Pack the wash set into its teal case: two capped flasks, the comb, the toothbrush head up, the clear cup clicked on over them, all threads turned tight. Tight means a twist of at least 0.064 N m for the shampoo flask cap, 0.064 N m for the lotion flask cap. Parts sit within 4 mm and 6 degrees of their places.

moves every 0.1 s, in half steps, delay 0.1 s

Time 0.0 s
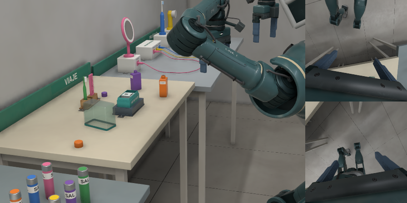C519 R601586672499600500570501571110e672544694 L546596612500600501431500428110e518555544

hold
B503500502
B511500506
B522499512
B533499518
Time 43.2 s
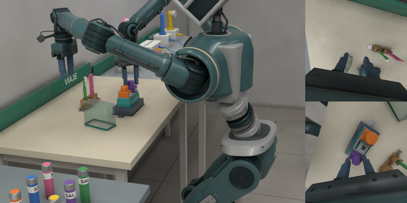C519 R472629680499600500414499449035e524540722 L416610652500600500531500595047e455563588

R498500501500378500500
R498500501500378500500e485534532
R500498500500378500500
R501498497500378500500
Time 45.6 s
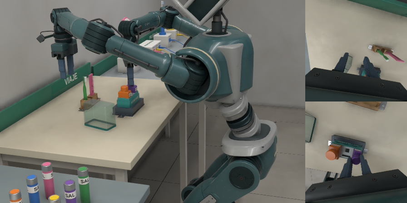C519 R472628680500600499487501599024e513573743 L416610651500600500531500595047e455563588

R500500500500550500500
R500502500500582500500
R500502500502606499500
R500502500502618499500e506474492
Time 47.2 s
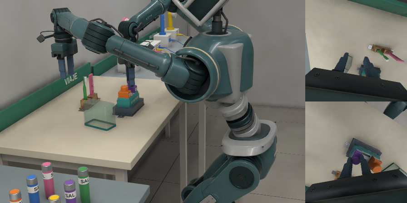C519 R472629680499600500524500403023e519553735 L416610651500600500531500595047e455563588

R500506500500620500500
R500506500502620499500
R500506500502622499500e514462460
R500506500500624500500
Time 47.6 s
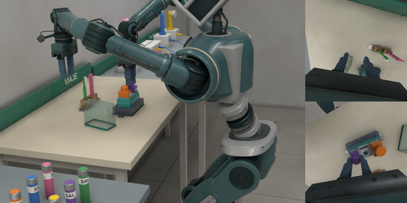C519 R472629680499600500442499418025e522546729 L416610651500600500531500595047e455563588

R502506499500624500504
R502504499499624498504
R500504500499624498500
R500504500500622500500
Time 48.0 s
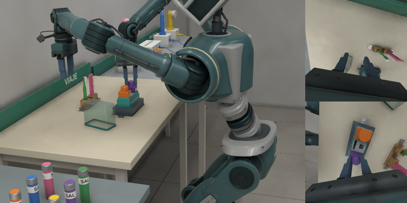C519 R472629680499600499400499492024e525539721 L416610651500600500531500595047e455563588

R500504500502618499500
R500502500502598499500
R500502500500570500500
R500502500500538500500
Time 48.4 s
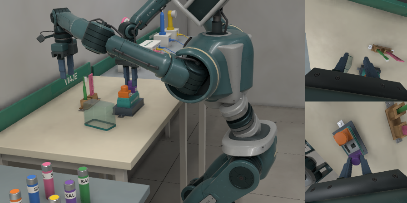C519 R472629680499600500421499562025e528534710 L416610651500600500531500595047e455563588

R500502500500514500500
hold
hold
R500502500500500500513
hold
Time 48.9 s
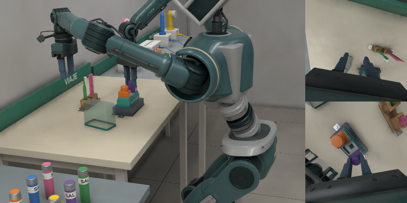C519 R472629680499600500429499570024e529533708 L416610651500600500531500595047e455563588

hold
hold
R500494500 L502500506
R500480500 L506500517
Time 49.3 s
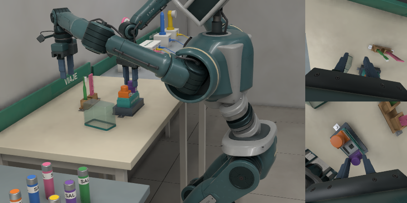C519 R472629680499600500429499570037e529533708 L416610651500600500531500595047e455563588

R500450513500496500482 L515500546
R501416534500490500500 L528500583
R501400567500486500500 L536500614501500502500
R503410602499482498500e541508604 L542500632
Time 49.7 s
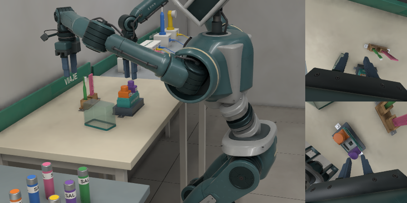C519 R472620683499600500427499568024e533531711 L418610660501600500531500595047e455563596

R502436626499480498500e530534635 L544502633
R500470639500480500500e524552635 L542502627
R499492635500480500500e522558615 L534512601
R500500626500480500500e520562597 L521528563
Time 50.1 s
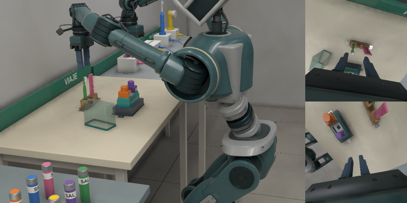C519 R472606707500600500418500558019e541536735 L427610688500600500531500595047e459564620

R501504603502482499500e517552570 L508536531
R501508567502486499500e509540547 L501530510
R500512532502490499500e501528527 L500518500
R499518511
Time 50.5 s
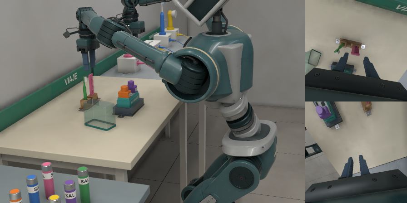C519 R473607729500600500412500547019e545547751 L430616697500600500531500595047e461568629

R499516503
hold
R500502500
hold
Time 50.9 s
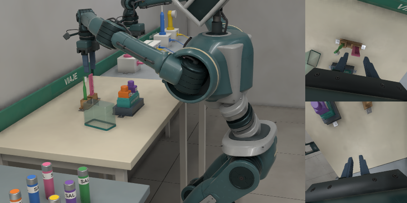C519 R473609730500600500411500545019e544549752 L430617696500600500531500595047e461568628

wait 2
L502508499
L503516497
L503532497
L501538497
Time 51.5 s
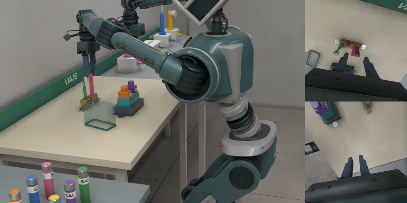C519 R473610730500600500411500545019e544549752 L430618696500600500531500595047e460568627

L500532500
L500518500500500500479
hold
hold
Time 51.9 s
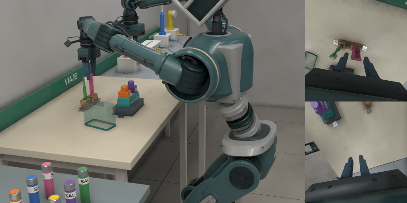C519 R473610730500600500411500545019e544549752 L431624696500600500531500595043e459571626

hold
hold
hold
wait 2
L500486500
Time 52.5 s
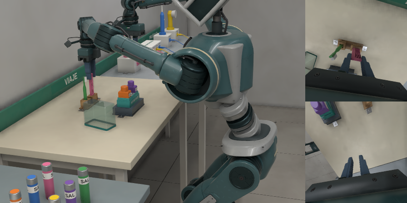C519 R473610730500600500411500545019e544549752 L431624696500600500531500595029e459571626

L500468500
L505434496
L518406490
L546388472
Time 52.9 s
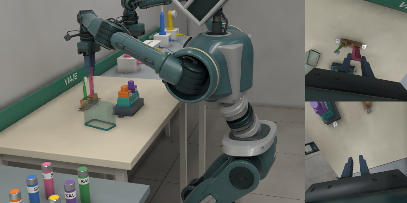C519 R473610730500600500411500545019e544549752 L431615695500600500531500595029e460568626

L575392454497498499500e518424441
L597418438e516426421
L610450432
L615480428499500498500
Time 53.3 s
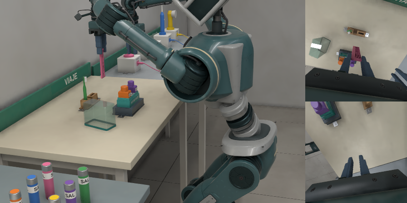C519 R473610730500600500411500545019e544549752 L447596685499600500531500595029e463554616

L614494430
L598510440
L573524454
L542546473
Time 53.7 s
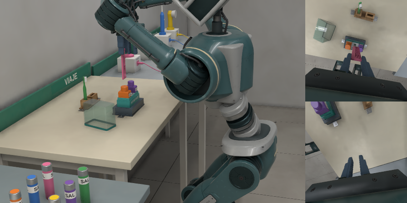C519 R473610730500600500411500545019e544549752 L469595672499600500531500595029e465547599

L517562488
L505554496
L502532499
L501516502
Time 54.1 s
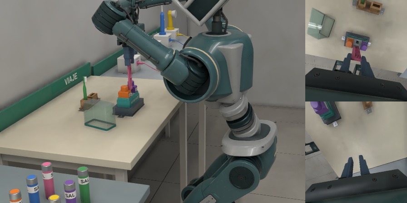C519 R473610730500600500411500545019e544549752 L473605670500600500531500595029e463549596

L500508500
hold
hold
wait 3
L503504501502500499500
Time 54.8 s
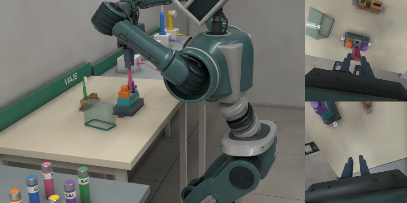C519 R473610730500600500411500545019e544549752 L473607670500600500531500595029e463550596

L504508501502502499500
L502516499502502499500
L500522500e499502498
L500520500
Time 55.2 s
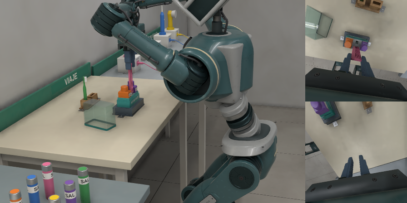C519 R473610730500600500411500545019e544549752 L473609670500600501532499595029e462550596

L500510500
L500504500
hold
hold
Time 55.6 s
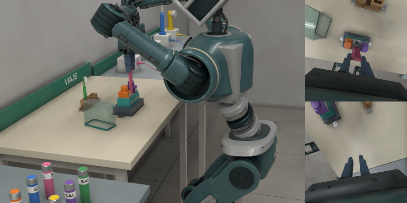C519 R473610730500600500411500545019e544549752 L473611670500600501532499595029e462551596

hold
L500504500
L500512500
L500530500
L500544500
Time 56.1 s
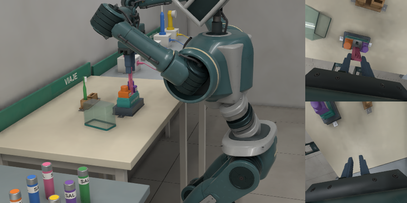C519 R473610730500600500411500545019e544549752 L473613670500600501532499595029e462551596

L502548499
L500544500
L500530500
L500514500500500500513
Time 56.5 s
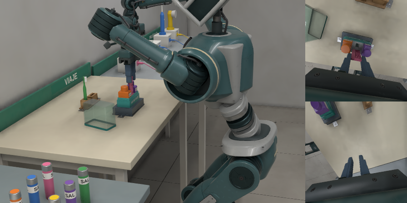C519 R473610730500600500411500545019e544549752 L473622670500600501532499595029e460554597

hold
hold
hold
hold
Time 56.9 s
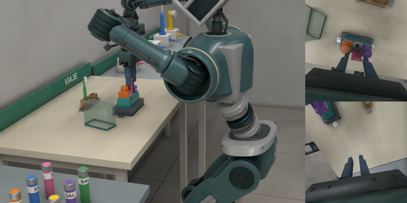C519 R473610730500600500411500545019e544549752 L473623670500600501532499595042e459555597

hold
hold
hold
hold
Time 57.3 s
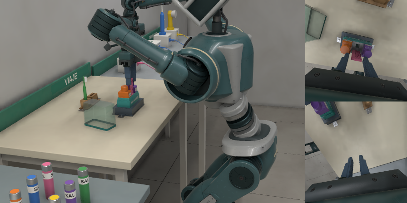C519 R473610730500600500411500545019e544549752 L473623670500600501532499595042e459555597

L500498500
L500486500
L496468501500498500486
L477444506500492500500
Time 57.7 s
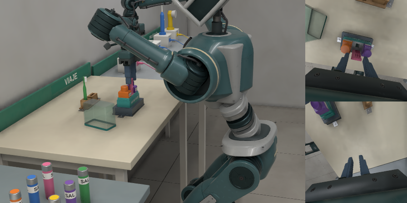C519 R473610730500600500411500545019e544549752 L473621670500600501532499595042e459554597

L453434511500482500500
L418452521500472500500
L389480528500466500500
L369496531498464501500
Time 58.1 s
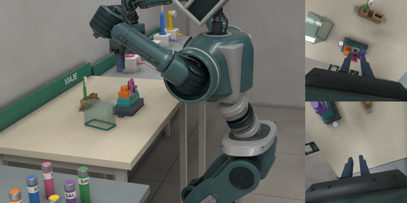C519 R473609730500600500411500545019e544549752 L461610673500600501517499599028e461552597

L365500530498462501500e491522549
L373502530500462500500e494524557
L387504527501466502500
L418508521499474503500
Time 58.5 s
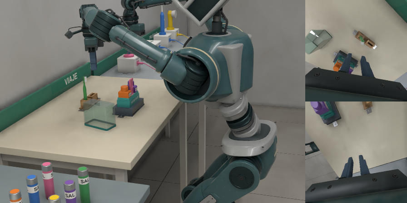C519 R473610730500600500411500545019e544549752 L434610679501600501490499600028e459557607

L453512511499482503500
L480516504
L494518502
L498514501
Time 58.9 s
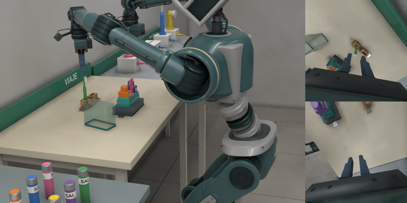C519 R473610730500600500411500545019e544549752 L425613681500600500480500598028e458562614

hold
L500500500
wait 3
L501506497
L503516495500498500500
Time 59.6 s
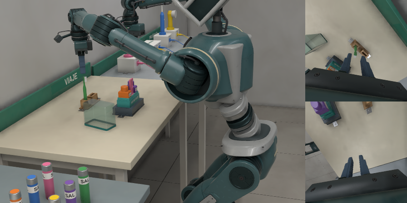C519 R473610730500600500411500545019e544549752 L425614681500600500480500598028e458562614

L501534496
L500544500
L500538500
L500522500500500500480
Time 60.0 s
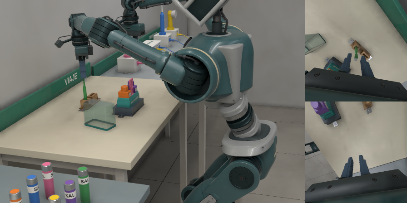C519 R473610730500600500411500545019e544549752 L425620681500600500479500598028e456564613

L502510499
hold
hold
hold
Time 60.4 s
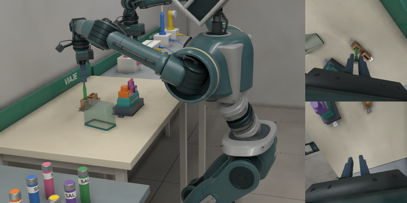C519 R473610730500600500411500545019e544549752 L426623681500600500479500598010e456565612

hold
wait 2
L498484501
L500464500
L508430499500504500500
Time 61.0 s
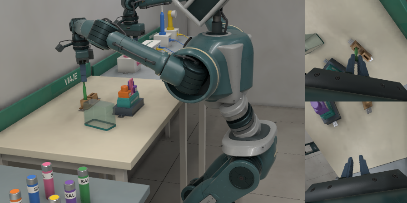C519 R473610730500600500411500545019e544549752 L425622681500600500479500598010e456565613

L523402494500510500500
L557388487500522500500
L592394480500534500500
L618424475500542500500e527444447
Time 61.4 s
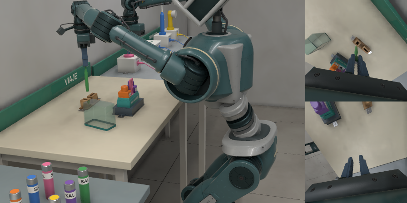C519 R473610730500600500411500545019e544549752 L431604680500600500487500599010e460557611

L630458472500542500500e524454446
L628484472499542498500e518470452
L614496475499540498500e513482462
L578506482499530498500
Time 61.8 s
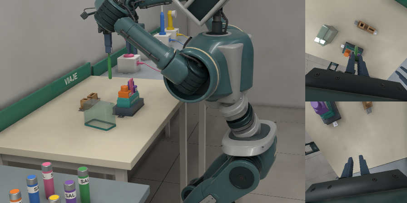C519 R473610730500600500411500545019e544549752 L456593674499600501516500599010e465548600

L545514489499518498500
L518520496499508498500
L506520500
L500514500
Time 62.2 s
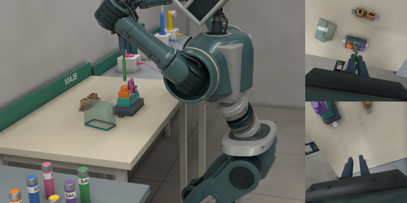C519 R473610730500600500411500545019e544549752 L467595672499600501531500595010e465547597

L500508500
hold
hold
hold
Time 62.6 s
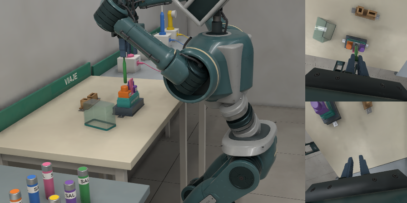C519 R473610730500600500411500545019e544549752 L468597672500600500532500595010e465547597

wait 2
L500506500501500497500
L503512501
L503528501
L500544500
L499552498
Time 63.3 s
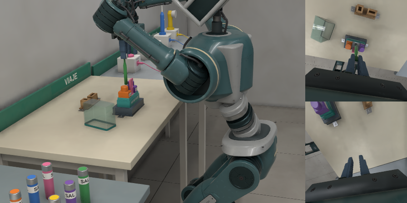C519 R473610730500600500411500545019e544549752 L468600672501600501532499595010e464548597

L500550500
L500534500
L500520500
hold
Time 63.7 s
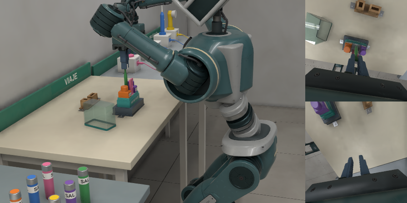C519 R473610730500600500411500545019e544549752 L468609672501600501532499595010e461552597

hold
L500500500
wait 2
L500506500
L500514500
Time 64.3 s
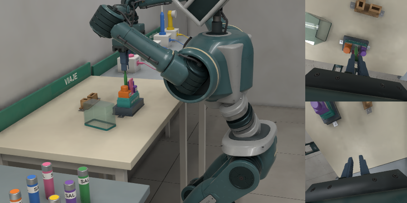C519 R473610730500600500411500545019e544549752 L468610672501600501532499595010e461552597

L500530500
L500542500
L500548500
L500544500
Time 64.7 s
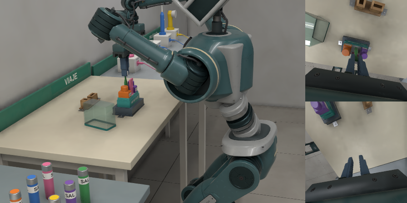C519 R473610730500600500411500545019e544549752 L468617672501600501532499595010e460554598

L500530500
L500514500500500500513e501498504
hold
L500502500
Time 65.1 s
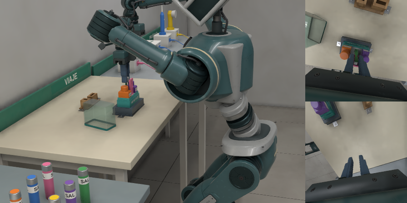C519 R473609730500600500411500545019e544549752 L468623672501600501531499595020e458556598

hold
hold
hold
L500484500
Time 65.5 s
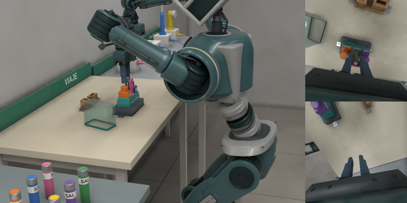C519 R473610730500600500411500545019e544549752 L468623672501600501531499595023e459556598

L499468498500502500500
L492454488500506500500
L482452470500508500540
L464466442500512500540
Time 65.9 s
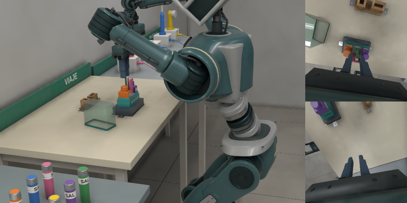C519 R473610730500600500411500545019e544549752 L467616670501600501534499594023e460554597

L448484414498516501540
L437498394498520501540
L433502387500520500533
L434506391500520500500e511536399
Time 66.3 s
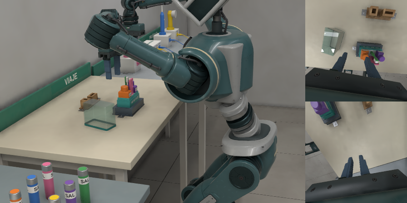C519 R473610730500600500411500545019e544549752 L456612652500600501545499589058e459557580

L439512400498518501500
L456530426498516501500
R500500500 L472550453498512501500
L486548477
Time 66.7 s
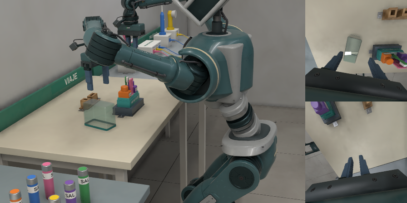C519 R473610730500600500411500545019e544549752 L445617634500600500556499583077e461565562

L496534493
L501516502
L501506502
hold
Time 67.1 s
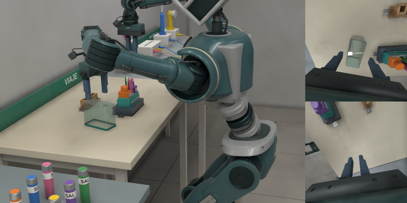C519 R473610730500600500411500545019e544549752 L444623632500600500557500582077e460569559

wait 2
L499508498
L499520496502502499500
L499542496
L499560498
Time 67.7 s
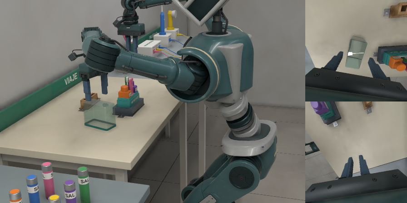C519 R473610730500600500411500545019e544549752 L444625632500600500557500582077e460570559

L500572500e492518501
L500576500
L500574500
L500568500
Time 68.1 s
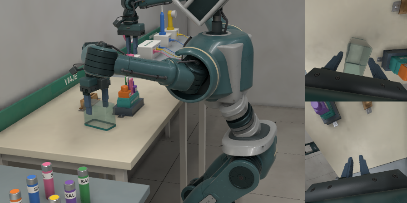C519 R473609730500600500411500545019e544549752 L444639632500600500557500582077e459574559

L500548500
L500528500500500500473
L500510500
hold
